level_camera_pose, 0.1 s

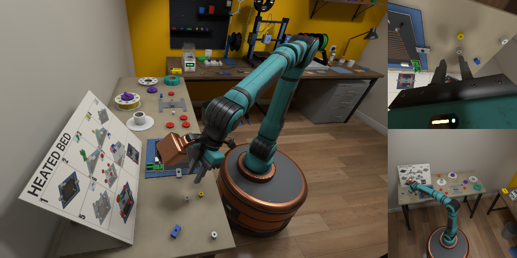R 29 474 372, -31 93 -20, 57 1 -82, 30. Camera 563, 4 61 79, 100 -6 0
R507619343469593480557501418030

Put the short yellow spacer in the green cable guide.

R515624339472593478563501423030
